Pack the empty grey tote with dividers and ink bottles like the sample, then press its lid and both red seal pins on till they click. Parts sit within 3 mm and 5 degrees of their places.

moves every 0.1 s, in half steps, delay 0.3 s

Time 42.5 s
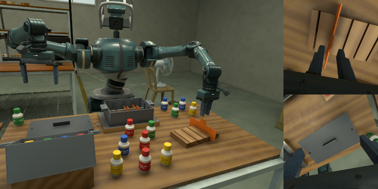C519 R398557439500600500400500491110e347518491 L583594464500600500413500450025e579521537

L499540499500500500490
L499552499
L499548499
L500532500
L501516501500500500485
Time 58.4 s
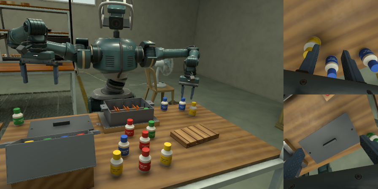C519 R398557439500600500400500491110e347518491 L577592520499600500405499532044e590533596

L508500503
hold
hold
hold
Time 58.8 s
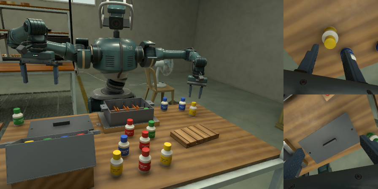C519 R398557439500600500400500491110e347518491 L586592524500600501405500531047e589535600

hold
L500520497500502500497
L500540494500502500493
L500552497
L500548497499500499497
L500534500
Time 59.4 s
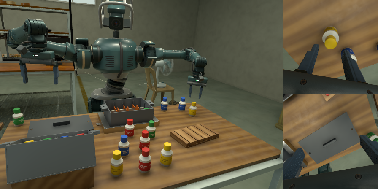C519 R398557439500600500400500491110e347518491 L586595524500600501405500532040e589535599

L500516500500500500485
hold
hold
L500500500
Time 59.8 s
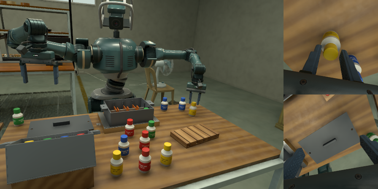C519 R398557439500600500400500491110e347518491 L586604524501600500405500532032e589536598

L500500500499500501494
hold
hold
hold
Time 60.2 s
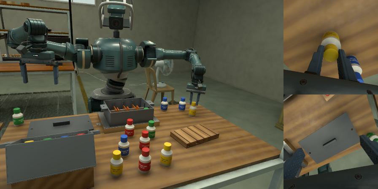C519 R398557439500600500400500491110e347518491 L586604524500600500405500532027e589536597

L500476500
L500448500
L499418499
L497400500
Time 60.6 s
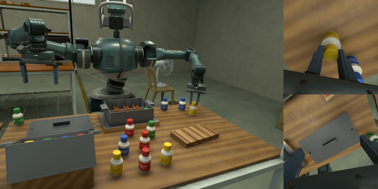C519 R398557439500600500400500491110e347518491 L586604524500600500405500532027e589536598

L492390497
L478396493
L441424486
L403456478e506464459
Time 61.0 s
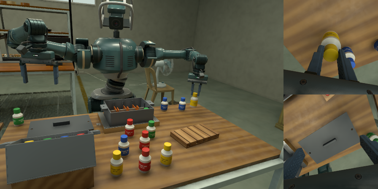C519 R398557439500600500400500491110e347518491 L586586524500600500405500532027e589535599

L382482473e506456448
L375496471
L374506473500500500500
L372506471
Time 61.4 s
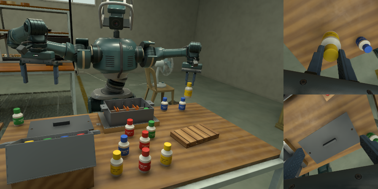C519 R398557439500600500400500491110e347518491 L568571520500600500405500532027e590527591

L371506470e487444398
L369506471e475440387
L369504471499500501500e462444380
L369504471e448448376
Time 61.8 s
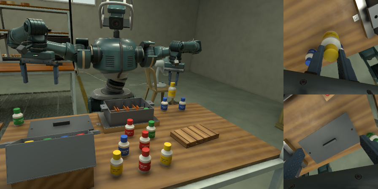C519 R399557439500600500400500491110e347518491 L541572514501600501405501532027e589517572

L369506471
L368506470
L368504470
L368504470e398474396
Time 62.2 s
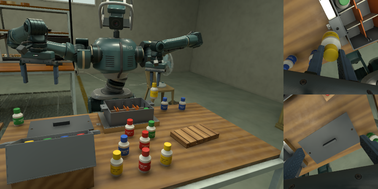C519 R399557439500600500400500491110e347518491 L518573510501600501405501532027e582508553

L369504471e390478408
L369504471
L372504471
L379504473
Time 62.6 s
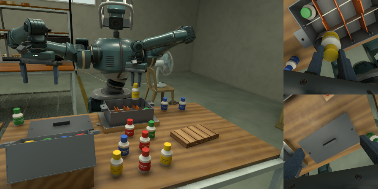C519 R399557439500600500400500491110e347518491 L488574504501600501405501532027e557500524

L403504478
L431502485
L464500490
L486500497
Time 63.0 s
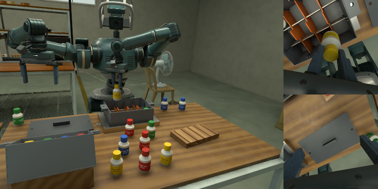C519 R398557439500600500400500491110e347518491 L466575500501600501405501532027e539499514

hold
hold
L500518500
L501540501
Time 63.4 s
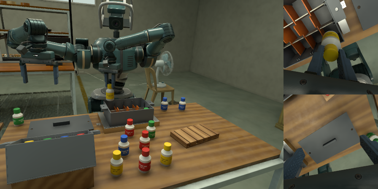C519 R399557439500600500400500491110e347518491 L459575498501600500405500532027e531500511

L501562501
L501574499
L500580500
L500578500
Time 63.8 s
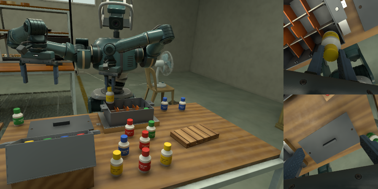C519 R398557439500600500400500491110e347518491 L460581498500600500405500532027e530502510

L500568500
L500554500
L500534500
L500516500500500500510
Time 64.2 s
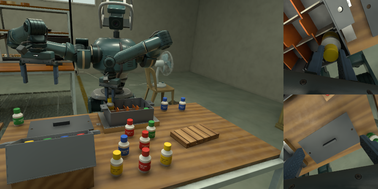C519 R398557439500600500400500491110e347518491 L460599498500600501405500532027e527511505

L500504500500500500506
hold
L500500500
hold
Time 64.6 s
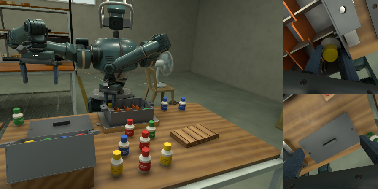C519 R398557439500600500400500491110e347518491 L460604498500600501405500532034e526514504

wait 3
L500474500e501480507
L504450502
L530434505
L562438511500500500503
L596460518
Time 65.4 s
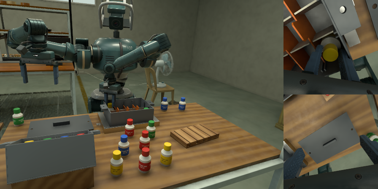C519 R398557439500600500400500491110e347518491 L460600498500600500405500532033e527510506

L617488523
L628502526
L631506526
L629506530e606502587
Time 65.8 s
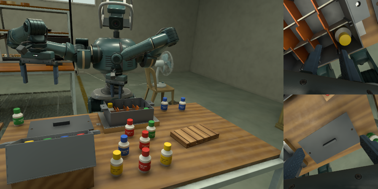C519 R398557439500600500400500491110e347518491 L471590500500600500405500532036e539505511

L629504536500500497504e602506602
L627504540e596514615
L626504544501500499504e590524629
L624504551e578532643
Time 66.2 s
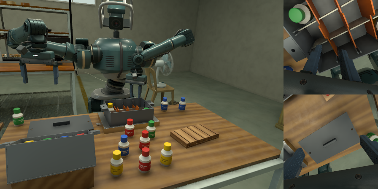C519 R399557439500600500400500491110e347518491 L501591507500600500405500532036e569505532

L622504556e565544655
L621504560e549560665
L619502564501498499503
L614504567
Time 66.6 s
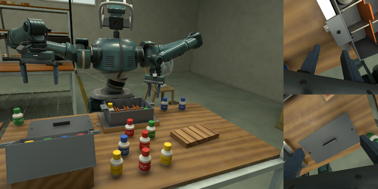C519 R399557439500600500400500491110e347518491 L524591515500600500405500532041e583510554

L608504569
L606504571
L605504569e452594616
L587504558e456556582
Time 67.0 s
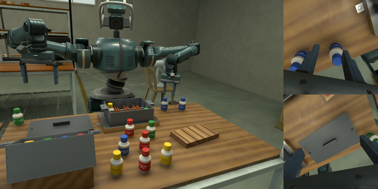C519 R399557439500600500400500491110e347518491 L549592527499600500405499531044e590526590

L563502545503500497503e468524551
L536500524e484510523
hold
hold
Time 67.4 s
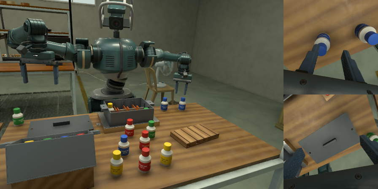C519 R399557439500600500400500491110e347519491 L570593542499600499405500531044e580547617

L501500499
hold
hold
L500520497500500500497
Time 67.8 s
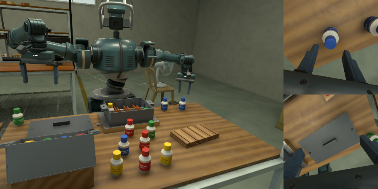C519 R398557439500600500400500491110e347519491 L573593543500600500405500532047e580548618

L500540497
L500550497
L501548499500500500493
L500532500
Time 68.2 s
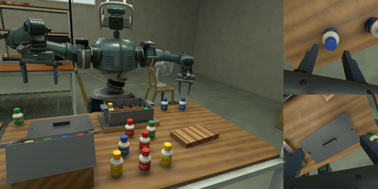C519 R398557439500600500400500491110e347519491 L573597543500600500405500531044e580547618

L500516500500500500484
hold
hold
hold
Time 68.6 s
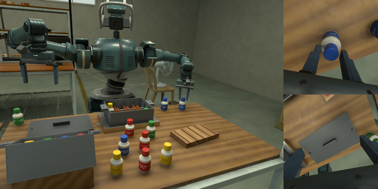C519 R399557439500600500400500491110e347519491 L573604543500600500405500531028e580546618

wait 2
L500480500
L500454500
L499426499
L499406499
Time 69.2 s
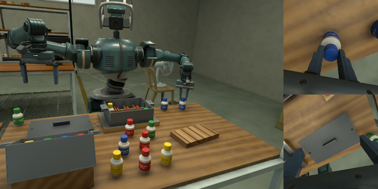C519 R399557439500600500400500491110e347519491 L573602543500600500405500531027e580546618

L496398496
L488400492
L460420474
L431446455
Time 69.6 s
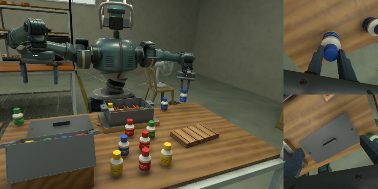C519 R398557439500600500400500491110e347519491 L573587543500600500405500531027e581546617

L412476440
L402496435499500501500e528430403
L398506434
L398506434
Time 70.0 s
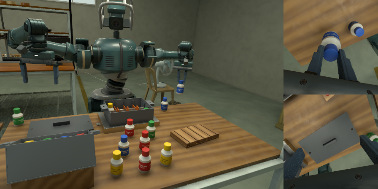C519 R398557439500600500400500491110e347519491 L560572535501600501405500531027e588535602

L395508434
L395508434499500501500e480432361
L395506434e464436361
L396506432
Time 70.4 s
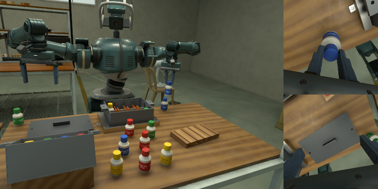C519 R399557439500600500400500491110e347518491 L539573522501600501405500531027e590519576

L401506434
L406506440
L425506452
L447504467
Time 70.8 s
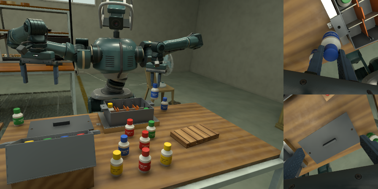C519 R398557439500600500400500491110e347518491 L517574509501600501405500531027e580508548

L474502481
hold
hold
hold
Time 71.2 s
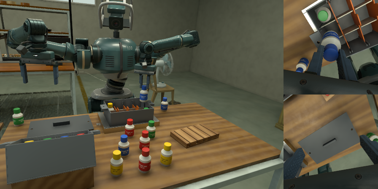C519 R398557439500600500400500491110e347518491 L506575502500600501405500531027e572507536

hold
L500518500e497500497
L499540501
L499560501
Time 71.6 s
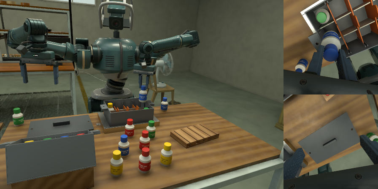C519 R399557439500600500400500491110e347518491 L506575501500600500405500531027e572507535

L500572500
L500578500
L500578500
L500566500
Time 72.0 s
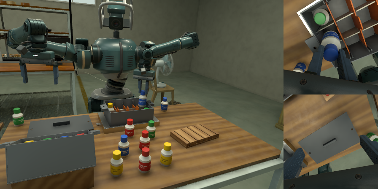C519 R398557439500600500400500491110e347519491 L505587501500600501405500531027e571511531

L500552500
L500532500e496512490
L500516500500500500510
L500506500500500500506
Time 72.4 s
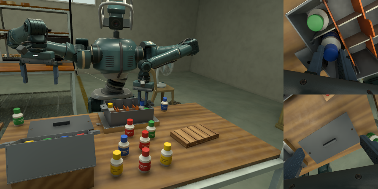C519 R398557439500600500400500491110e347518491 L505600501500600501405500531027e571517528

hold
hold
hold
hold
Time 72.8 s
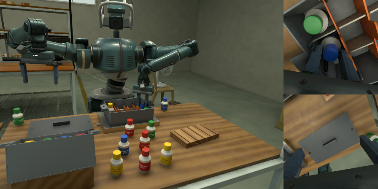C519 R399557439500600500400500491110e347518491 L505603501500600501405500531033e570519526

L500476500
L504454502500502500500
L520438506497512500500
L536436513494526503503
L559460522490546507500
L577490533488560508503
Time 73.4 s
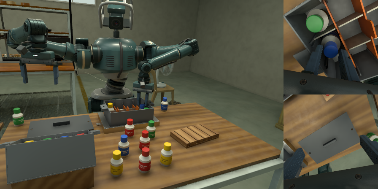C519 R398557439500600500400500491110e347518491 L506597502500600500406500533033e572515530

L580506543487566509500e567536634
L575506551488568511500e553540645
L566506559490570512500e537550649
L561506566491570514504e520554651
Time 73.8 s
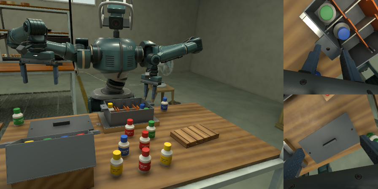C519 R398557439500600500400500491110e347518491 L517590506495600494419499558039e583517546

L555506574495570515500
L549504580497570517500
L541504579498564515500
L534504572499556514503
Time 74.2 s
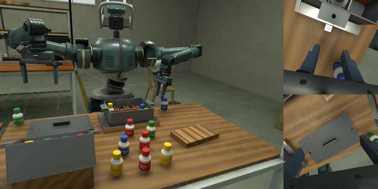C519 R398557439500600500400500491110e347518491 L531591517482598491456500590043e591526578

L525504556501544510500
L517502539501530507500
L508500520501516501500
L504500507
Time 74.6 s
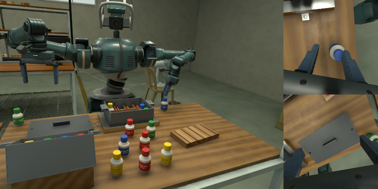C519 R398557439500600500400500491110e347518491 L541592535468595501504500600046e587538605

hold
hold
L499520499
L497542500500500500494
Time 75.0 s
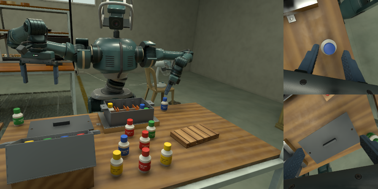C519 R398557439500600500400500491110e347518491 L543592538466594505515500599046e586539607

L497552500
L500548500500500500495
L501534499
L501516499500500500485
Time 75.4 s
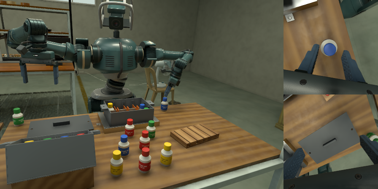C519 R398557439500600500400500491110e347518491 L542598538466594505515500599040e587539606

hold
hold
hold
L499500499500500500494
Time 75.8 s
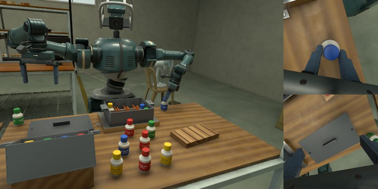C519 R399557439500600500400500491110e347518491 L543604538466594505515500599028e587539605

hold
hold
hold
L500476500
L500448500
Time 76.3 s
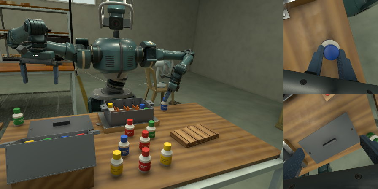C519 R398557439500600500400500491110e347518491 L542604538466594505515500599027e587539605

L499416501
L497396500
L490390495
L476396486
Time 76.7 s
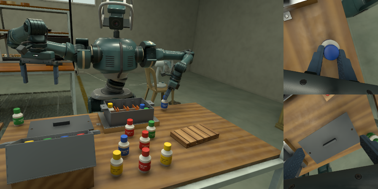C519 R399557439500600500400500491110e347518491 L542597538467594505515500599027e587539606

L442426467
L409462448499500501500e522432395
L388490438e513418367
L384502436e497418353
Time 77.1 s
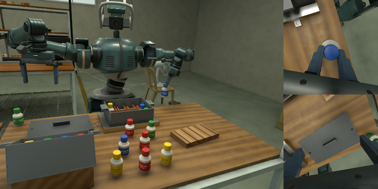C519 R399557439500600500400500491110e347518491 L539575536467594505515500599027e589533598

L381510436e479426342
L382510435
L382508435
L389508439
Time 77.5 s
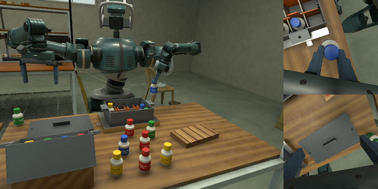C519 R398557439500600500400500491110e347518491 L516573524467594506515499599027e589517568

L410508453
L436504466e452480433
L467502482e473488468
hold
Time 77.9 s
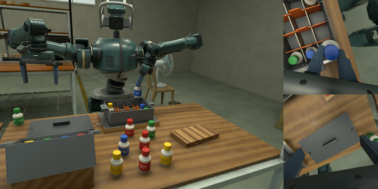C519 R398557439500600500400500491110e347518491 L493575512467594506515499599027e576509540

hold
hold
hold
L499518501
